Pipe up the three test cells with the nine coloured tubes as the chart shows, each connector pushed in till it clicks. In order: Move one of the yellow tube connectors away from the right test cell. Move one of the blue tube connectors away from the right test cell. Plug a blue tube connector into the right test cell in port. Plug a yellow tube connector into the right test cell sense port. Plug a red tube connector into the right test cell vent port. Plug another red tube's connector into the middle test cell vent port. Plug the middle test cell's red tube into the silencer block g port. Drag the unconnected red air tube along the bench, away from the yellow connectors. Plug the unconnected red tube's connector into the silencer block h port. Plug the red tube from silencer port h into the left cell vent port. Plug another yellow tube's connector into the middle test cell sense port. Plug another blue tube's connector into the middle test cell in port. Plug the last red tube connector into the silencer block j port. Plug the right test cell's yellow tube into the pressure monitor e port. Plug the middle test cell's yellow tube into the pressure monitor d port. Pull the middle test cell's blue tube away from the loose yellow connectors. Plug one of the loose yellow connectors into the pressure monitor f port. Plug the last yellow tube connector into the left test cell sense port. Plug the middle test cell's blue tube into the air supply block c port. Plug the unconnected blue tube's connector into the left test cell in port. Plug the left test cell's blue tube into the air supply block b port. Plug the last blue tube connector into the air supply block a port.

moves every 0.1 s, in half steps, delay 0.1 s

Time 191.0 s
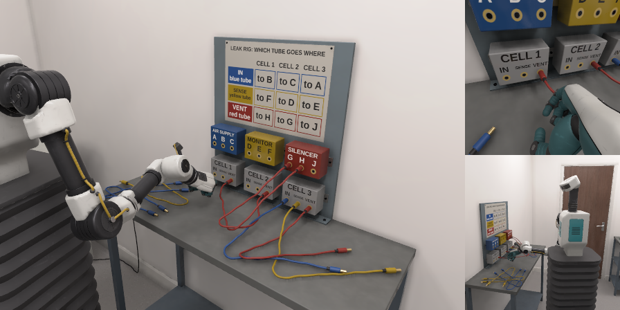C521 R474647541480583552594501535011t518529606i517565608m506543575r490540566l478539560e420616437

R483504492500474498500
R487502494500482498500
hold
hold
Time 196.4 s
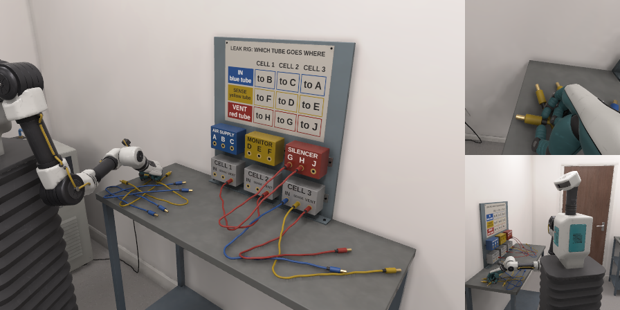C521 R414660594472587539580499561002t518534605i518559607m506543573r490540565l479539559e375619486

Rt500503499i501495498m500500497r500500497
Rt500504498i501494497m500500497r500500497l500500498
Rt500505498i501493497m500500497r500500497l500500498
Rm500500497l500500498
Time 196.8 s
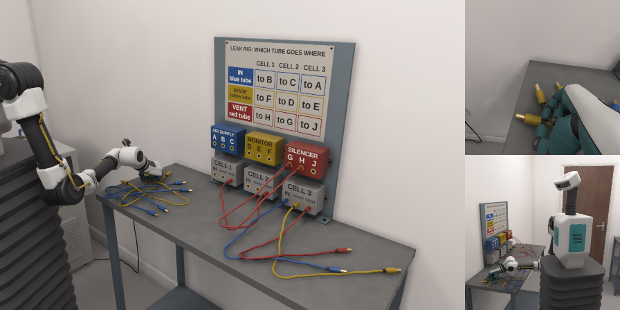C521 R414660594471587539579499561001t518534606i518559607m506543569r490540561l479539556e375619486

Rt501507497i502492497m500500497r500501498l500501498
Ri502491496m500500497r500501498l501501498
Rt501508496m500500497r500501498l501501498
hold
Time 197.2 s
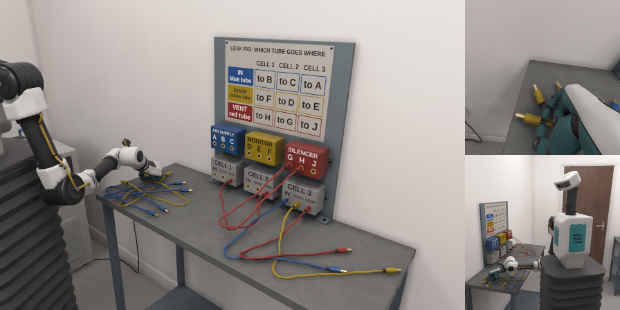C521 R414660594471587539579499561001t518534606i519558608m506544566r490541559l479540553e375619486

Rt501509495i501490495m500501498r500501498l500501498
hold
R496504499
R496500499m500501499r499501499l500501499
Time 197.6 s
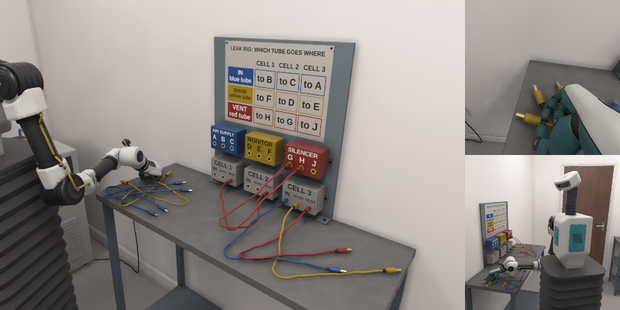C521 R413660594471587539579499561002t518534606i519558608m506545564r490542557l479541552e375619486

R498494498
R498488498
R498486498
Rt501508497i502492496r500501499
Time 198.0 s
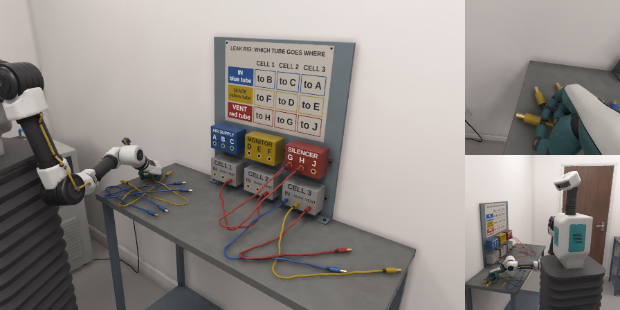C521 R413658593471588539580500561002t518534606i518558608m506545563r490542556l478542551e375619486

R498494500t500505498i501494497
Rt500504498i501495497
hold
Ri501495498r500500501
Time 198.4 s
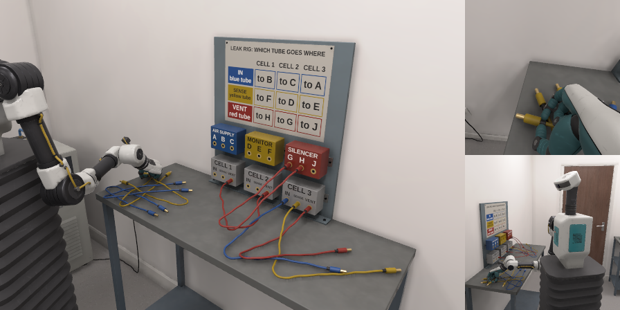C521 R413658593471588538580500561002t518534606i519558608m506545563r490543556l478542551e375619486

hold
hold
hold
R514472488500504498500
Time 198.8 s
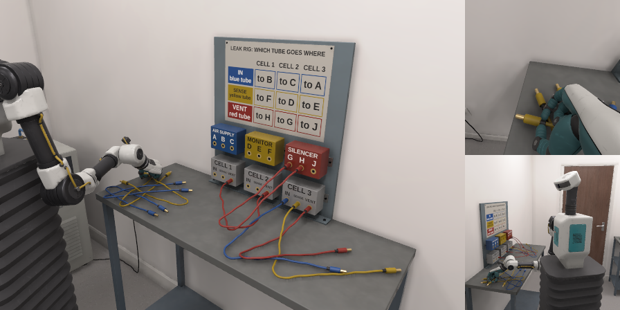C521 R413658593471588539580500561002t518534606i519557608m506545563r490543557l478542551e375619486

R535446475502510498500
R552428465505520493500
R557428460507530491500
R559436461507536489500t501506498i501495497
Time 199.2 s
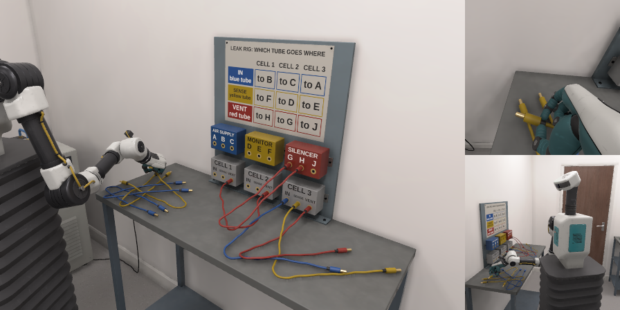C521 R423646587480587544587495550002t518534606i519557608m506545563r490543557l478542551e383617479

R560446463507536489500t501507497i501494496r500500499
R562458465509536491500t501506497i501495497
R564472463509536491500t500504498i501496498
R569482462507538489500t499500502i500499502m500498511r500497510l501497509
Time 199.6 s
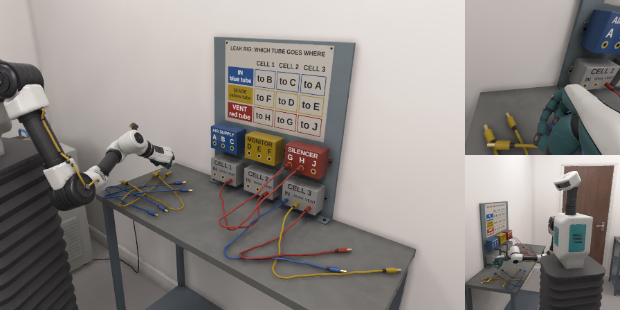C521 R437637580498585552596487525000t518540604i520552605m506545563r490543556l478542551e390613472

R571488460507538489500t499501503
R575494455507538489500t499502502i499499502l500498507
R574498451507538491500t500501500i500501500
R555500462505528493500t500502499i500497499m500501500r500501499l500500499
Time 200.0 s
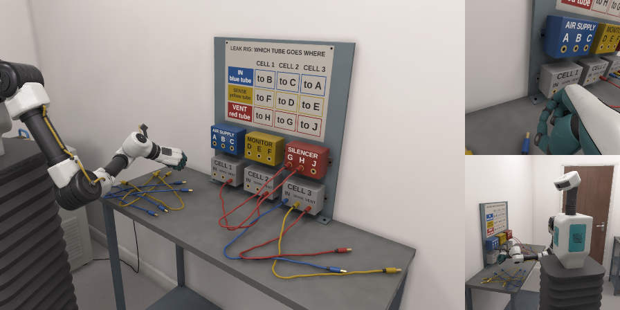C521 R453636571518582554598480499000t517540607i519553608m506543574r490540566l479539559e397609468

R526498482501514496500m500500498r500500497l500500498
Rt501505497i501494497m500500497r500500497l501500497
Rt500502499i500497499m500500497r500500497
Rm500500497r500500497l501501497
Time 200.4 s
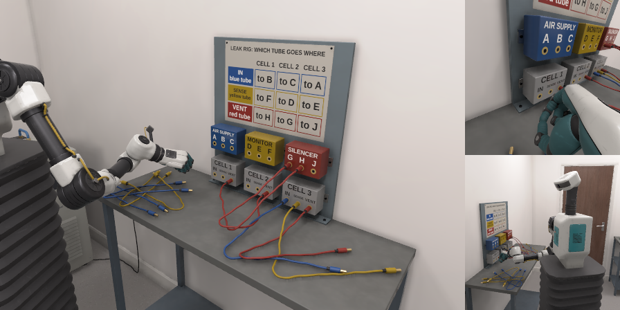C521 R457636568523582553597478492000t517540606i519551608m506543571r490540563l479539557e398608468

Ri500498499m500500497r500501498l500501498
hold
Rt500499499i500502499m500501500r500501501l500500501
Rt500493500i499508500m500500502r500500502l500499502
R498498502t500489501i498513500m500498504l500499504
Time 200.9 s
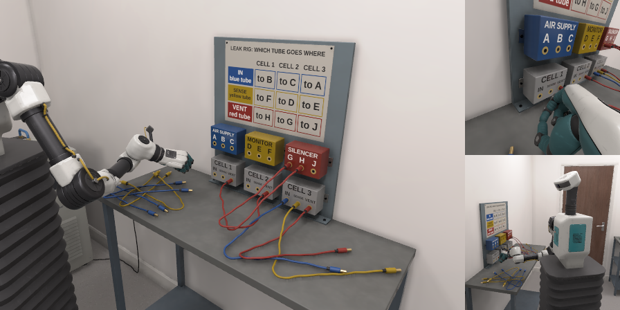C521 R457636568523582553597478492000t517538606i519554607m507544569r490541562l479540556e398609468

Rt500489502i498512500m500499504r500500502
Rt500494501i499507500r500500502
Rt500498499i500502500m500501502r500500502l500500501
Rr500500502
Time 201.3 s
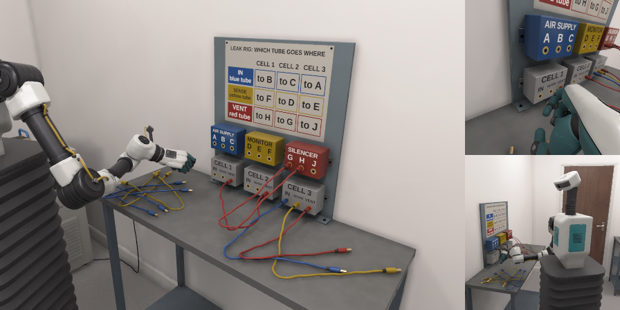C521 R457636568523582553597478492010t517529606i518565608m507543574r490541565l478539559e398609468

hold
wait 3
R494474497498496500500
R486458498496490501500
R471474512492480503500
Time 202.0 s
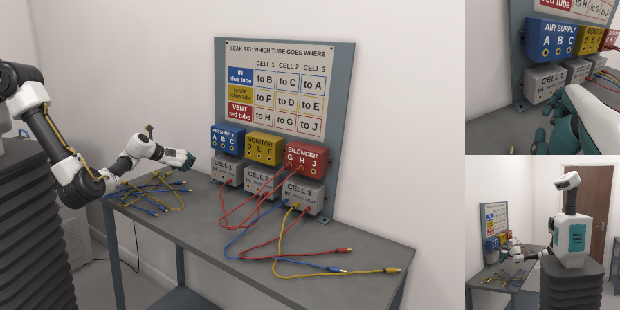C521 R456632568521582553597478496010t517529606i518565608m507543574r490541566l478539559e401606466

R460504530489470508500
R451520539487464510500
R451522539489464510500
R451524537489464510500
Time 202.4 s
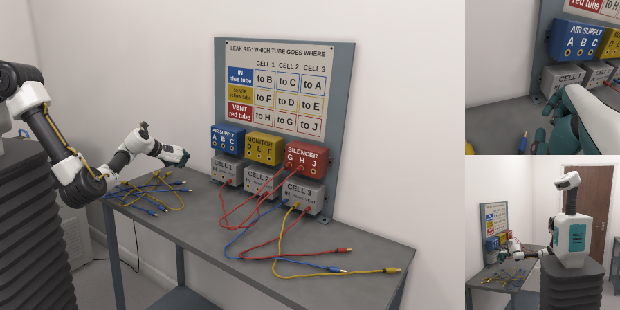C521 R446635574504587549597484520010t517529606i518565608m507543574r490541566l478539559e399608468

R451526537489464510500
R450526535489464510500
R450526535489462510500
R454526535491464507500
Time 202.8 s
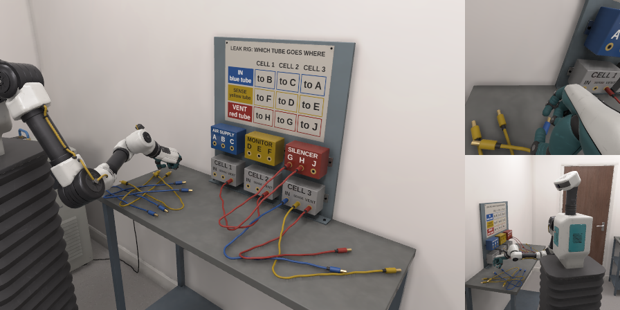C521 R436641581486590541589493545010t517529606i518565608m507543574r490541566l478539559e396611474

R460526530491466507500
R472530520493474507500
R485530510495484505500
R492522503498492502500
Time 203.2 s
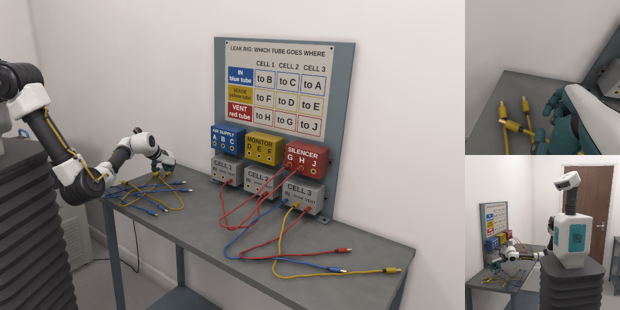C521 R430648585475591533579500561010t517529606i518565608m507543574r490541566l478539559e394613479

hold
hold
hold
R484510514500502500500
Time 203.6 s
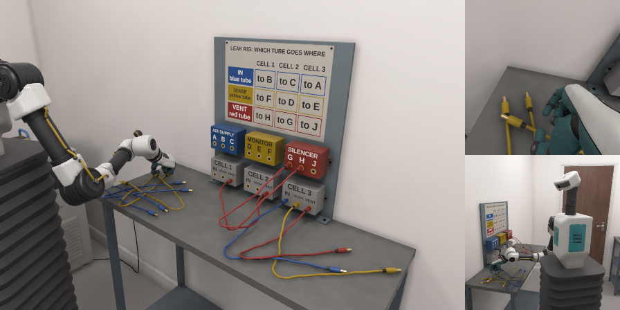C521 R429649585475591532578500562010t517529606i518565608m507543574r490541566l478539559e394613479

R469526526502504502500
R464536529
R471538522502502502500
R486536512
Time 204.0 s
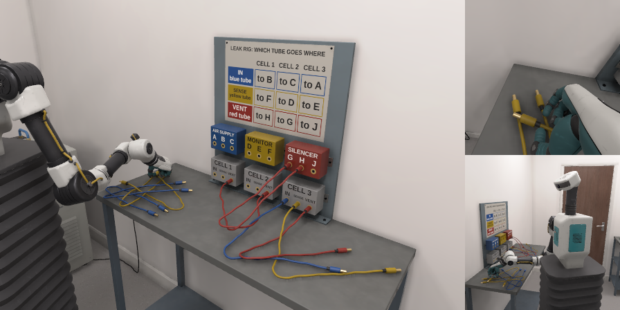C521 R424656590474590534580500560010t517529606i518565608m507543574r490541566l478539559e384617485

R494530503
R498516500
R498508498
Rm499500501
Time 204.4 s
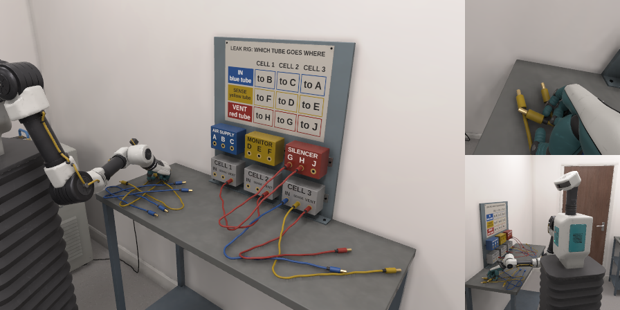C521 R423659591475590535580499560010t517529606i518564607m507543574r490541566l478539559e383617486

Ri499501501
Rm500501501
Rm500501501
hold
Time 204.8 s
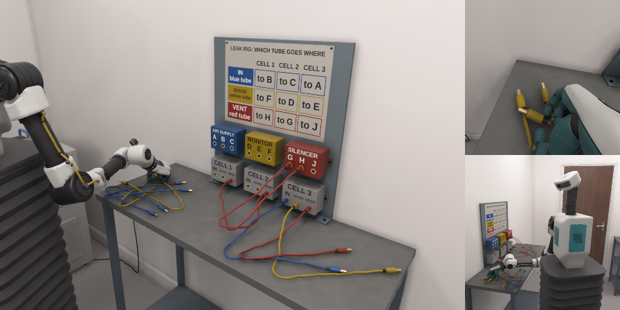C521 R423659591475590535580499560010t517529606i518564607m506544574r490541566l478539559e383617486

Ri499502501
hold
hold
hold
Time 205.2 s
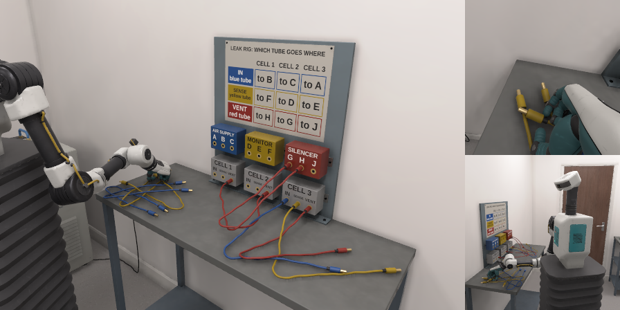C521 R423659591475590535580499560010t517529606i518565607m506544575r490541566l478539559e383617486

hold
Ri499502501
Rt500505500i500496501
Rm500500499
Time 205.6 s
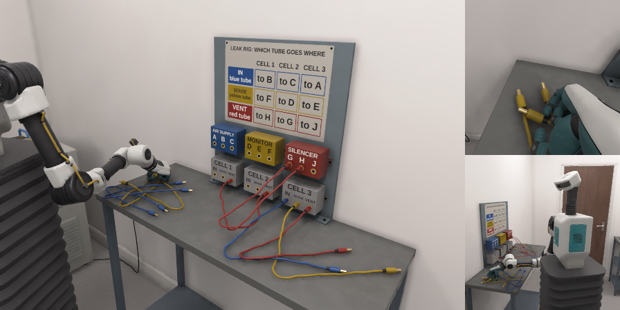C521 R423659591475590535580499560010t517529606i518564608m506544575r490541566l478539559e383617486

Ri500495500
Ri500501500
Rt500501500m500500501
Rt500499500i500499500m500500501
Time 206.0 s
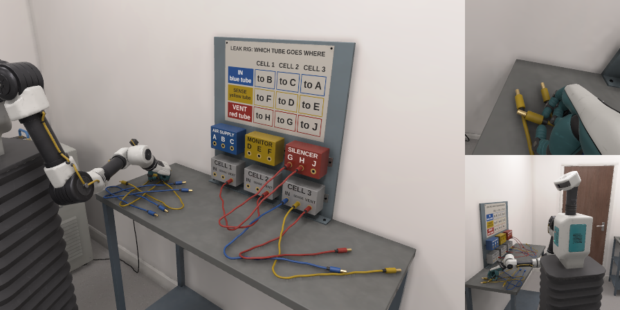C521 R423660591475590535580499560004t517534606i518561607m506544574r490541566l478539559e383617486

Rt500499499i500497499m501500500
Rt501503498i501493498m500500497r500500498l501501498
Rt501507496i502490496r500500497
Rt501508497m500500497l501501497
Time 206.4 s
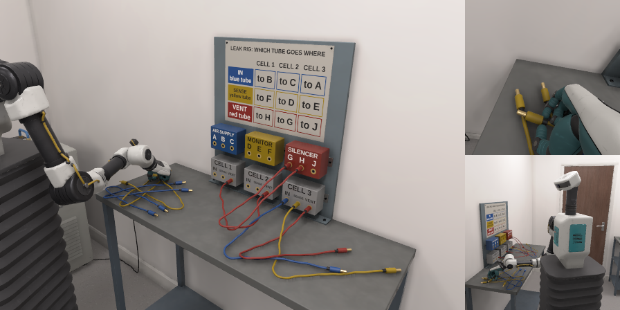C521 R423660591475590535580499560001t518535605i519558607m506543571r490541564l479540558e383617486

Ri501492497m500500497r500500497
Rt501507497m500500497r500500497l500500498
Ri501493497m500500497l500500498
Rt501507497i502492497m500500497r500500497l500500498
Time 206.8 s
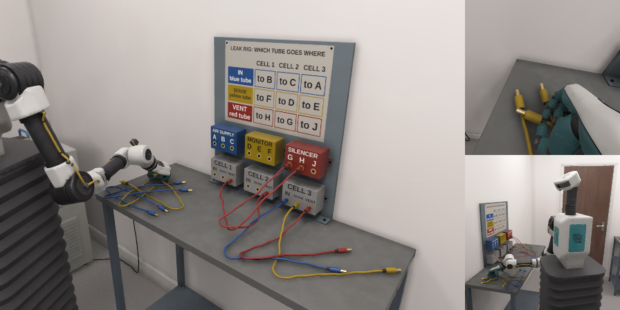C521 R423660591474590535580499560000t518536605i519556606m506544568r490541561l479540555e383617486

Rm500500497l500501498
Rt501508497m500500497r500501497l500501498
hold
Rt501509496i500492496m500501498r499501498l500501498
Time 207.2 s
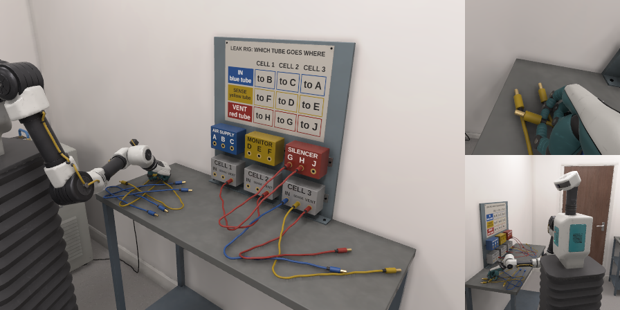C521 R423660591474590535580499560000t518536606i520556607m506544564r490542557l479541553e383617486

hold
hold
Ri501491496m500501499r500501499
hold
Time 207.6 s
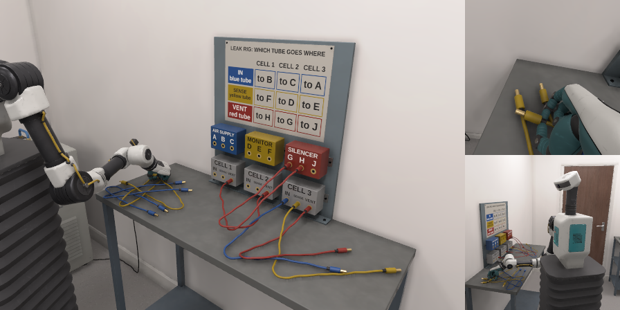C521 R423660591474590535580499560000t518537606i519556607m506545563r490542556l478542551e383617486

hold
R498500498
R498496498
R498490498
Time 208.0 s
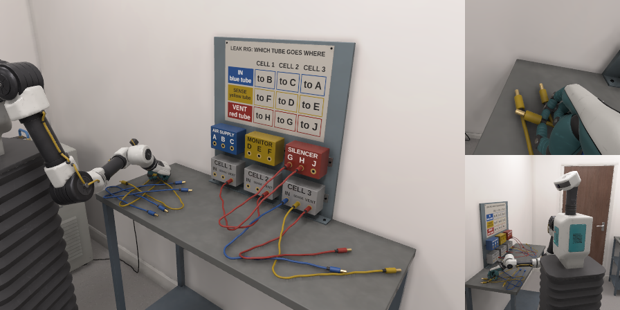C521 R423659591474590535580500560000t517537606i519556607m506545562r490543556l478542551e383617486

R498484498
R498486498t501507496i501493496
R498490500t501504498i501495498
Ri501496498
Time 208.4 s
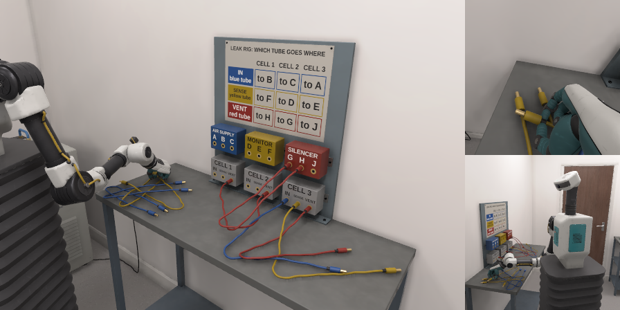C521 R423658591474590534580500560000t517536606i519555607m506545562r490543556l478542551e383617485

Rm500500501
Ri500496498
hold
R503488495502502500500
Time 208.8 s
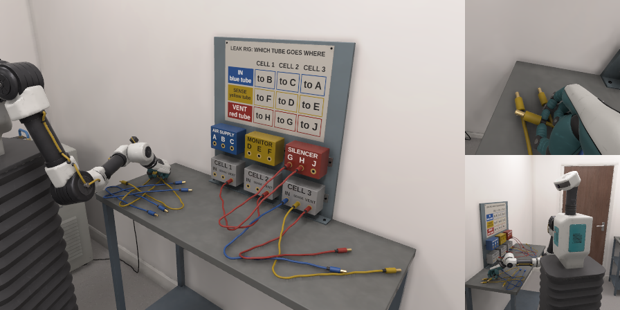C521 R423657591474590534580500560000t518536606i519556608m506545563r490543556l478542551e383617486

R520464483502508498500
R536440471501516496500
R547430463503526492500
R549432463505534489500
